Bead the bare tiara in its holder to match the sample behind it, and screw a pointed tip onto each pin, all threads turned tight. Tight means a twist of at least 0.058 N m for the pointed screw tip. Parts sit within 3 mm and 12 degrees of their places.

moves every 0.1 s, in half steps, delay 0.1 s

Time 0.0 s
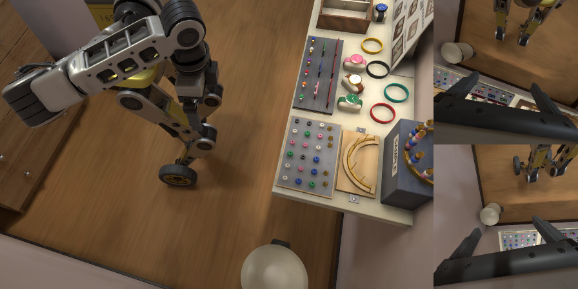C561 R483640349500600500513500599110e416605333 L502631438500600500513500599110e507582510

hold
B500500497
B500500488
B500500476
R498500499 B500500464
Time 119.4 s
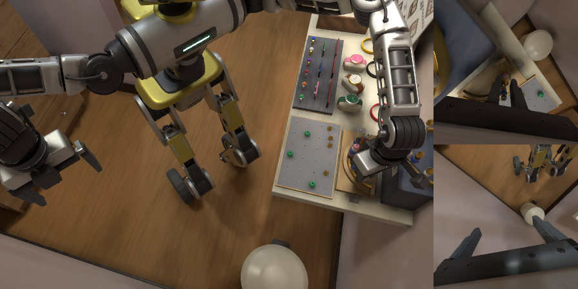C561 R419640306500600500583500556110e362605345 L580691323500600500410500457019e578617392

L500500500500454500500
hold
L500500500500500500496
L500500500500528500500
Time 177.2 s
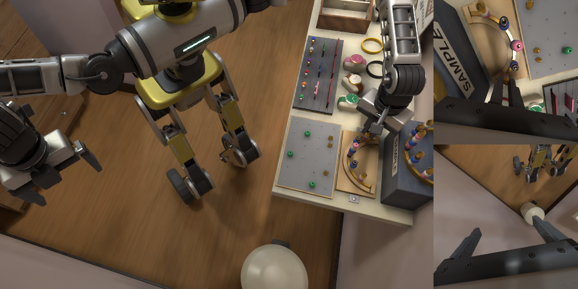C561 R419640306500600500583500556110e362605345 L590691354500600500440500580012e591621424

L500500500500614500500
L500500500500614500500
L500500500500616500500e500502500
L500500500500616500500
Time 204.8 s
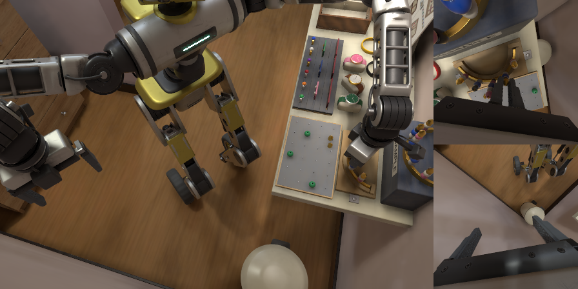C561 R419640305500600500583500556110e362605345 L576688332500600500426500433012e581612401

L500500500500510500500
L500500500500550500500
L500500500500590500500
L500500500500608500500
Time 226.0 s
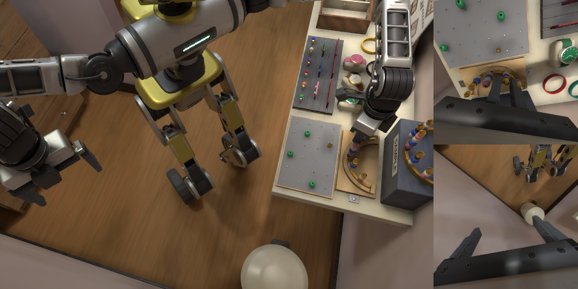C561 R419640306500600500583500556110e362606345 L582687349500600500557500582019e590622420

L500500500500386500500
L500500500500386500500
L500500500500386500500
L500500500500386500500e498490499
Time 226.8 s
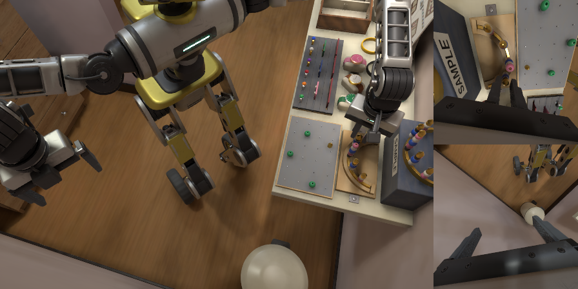C561 R419640306500600500583500556110e362606345 L582688349500600500413500549019e590619420

L500500500500386500500
L500500500500412500490
L500500500500454500500
hold
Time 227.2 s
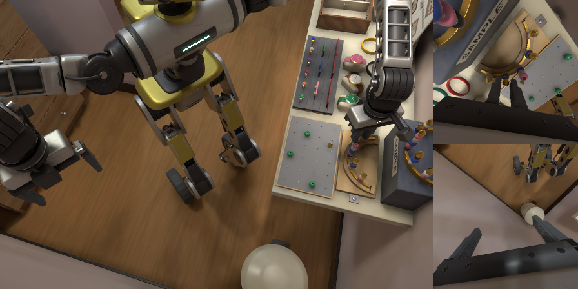C561 R419640306500600500583500556110e362606345 L582688349500600500403500474012e589618420

hold
L500500500500528500496
L500500500500572500500
L500500500500602500500
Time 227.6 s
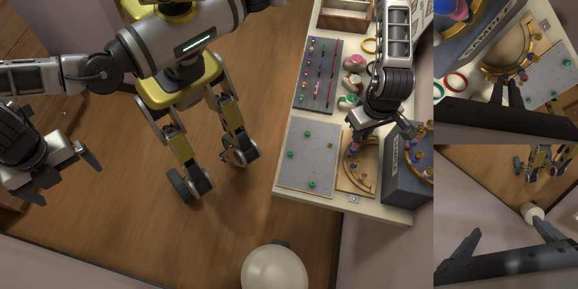C561 R419640306500600500583500556110e362606345 L582688349500600500403500475012e589618420

L500500500500612500500e501504503
L500500500500614500500
L500500500500614500500
L500500500500614500500e501504503
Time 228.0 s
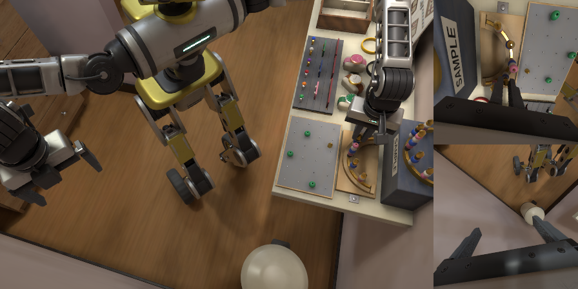C561 R419640306500600500583500556110e362606345 L582688349500600500414500551012e590619420

L500500500500614500500
L500500500500614500500
L500500500499614502500
L500500500500614500500e501502503
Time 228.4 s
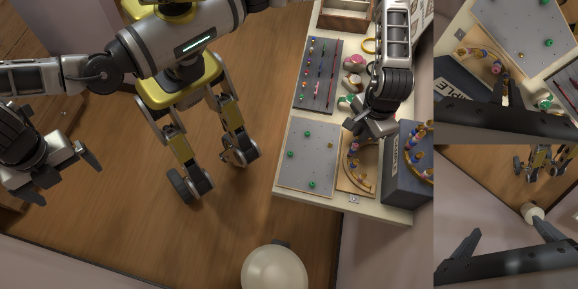C561 R419640306500600500583500556110e362606345 L582688349500600500490500600012e590621420

L500498500500614500500
L500498500500614500500
L500500500500614500500
L500500500500614500500e500502500
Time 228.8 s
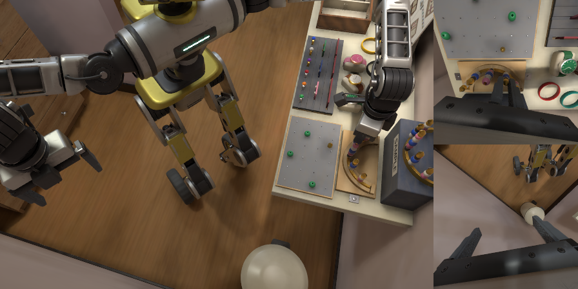C561 R419640305500600500583500556110e362606345 L582688349500600500559500580012e590622420

L500500500500614500500
L500498500500588500500
L500498500500544500500
hold
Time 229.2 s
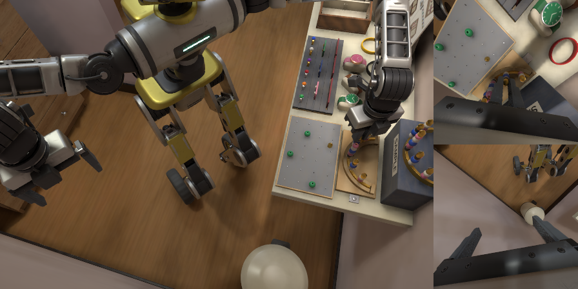C561 R419640305500600500583500556110e362606345 L582688349500600500599500517012e590623420

hold
L500500500500500500510
L500500500500500500507
L500500500500492500500
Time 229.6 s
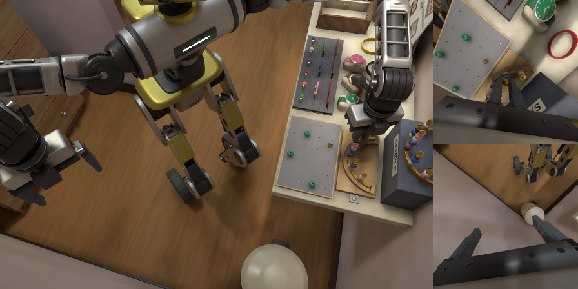C561 R419640306500600500583500556110e362606345 L582688349500600500599500511022e590623420

L500500500500454500500
L500500500500412500500e499492502
L500500500500390500500
L500500500500386500500
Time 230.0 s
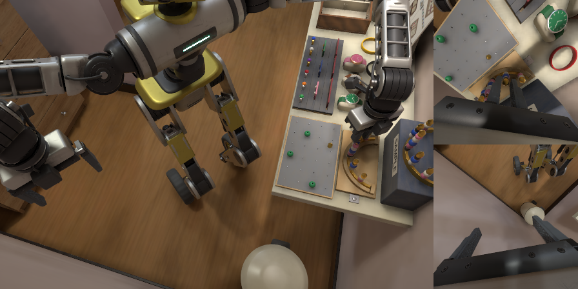C561 R419640306500600500583500556110e362606345 L582688349500600500591500543019e590622420

L500500500500386500500
L500500500500386500500e498490499
L500500500500386500500
L500500500500386500500
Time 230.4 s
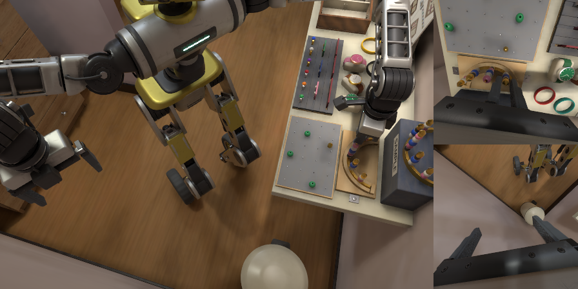C561 R419640306500600500583500556110e362606345 L582688349500600500519500598019e590621420

L500500500500386500500
L500500500500386500500e498492499
L500500500500386500500
L500500500500386500500
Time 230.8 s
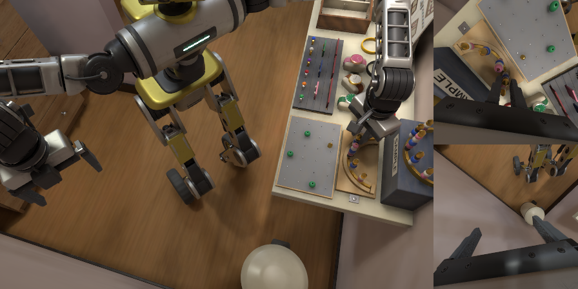C561 R419640306500600500583500556110e362606345 L582688349500600500440500580019e590620420

L500500500500386500500e498490499
L500500500500386500500
L500498500500386500500
L500500500500394500490
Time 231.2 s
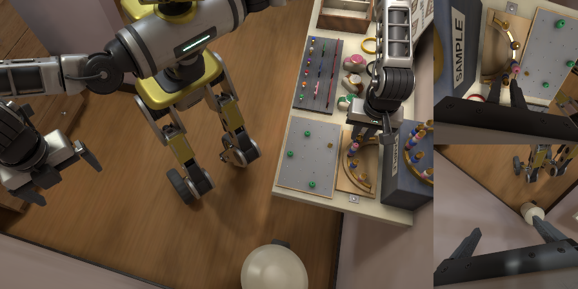C561 R419640306500600500583500556110e362605345 L582687349500600500402500519019e590618420

L500500500500432500500
L500502500500474500500
hold
L500502500500508500496
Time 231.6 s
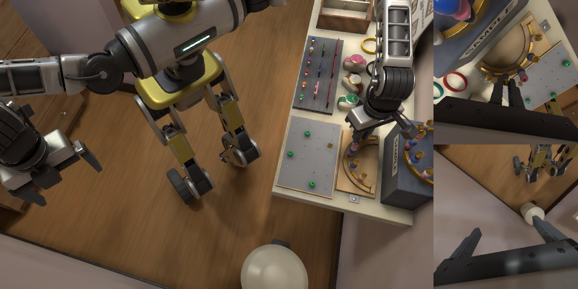C561 R419640306500600500583500556110e362605345 L582687349500600500405499468012e589618420

L500502500500548500500e499498497
L500502500500590500500
L500502500500610500500
L500502500500614500500
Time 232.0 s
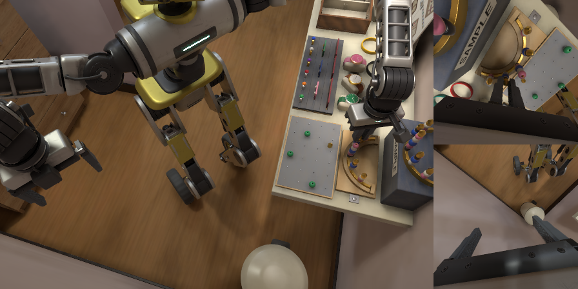C561 R419640306500600500583500556110e362606345 L582687349499600500400499501012e589618420

L500500500500614500500e501504503
L500500500500614500500
L500500500500614500500
L502500501498614499500
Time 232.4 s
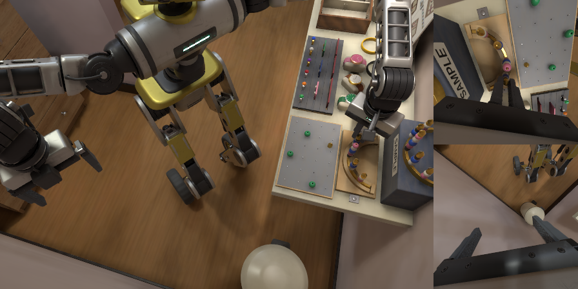C561 R419640305500600500583500556110e362606345 L582687349500600500434500575012e590620420

L502500501498614499500e501504503
L500500500500614500500
L501500498500614500500
L500500500500614500500
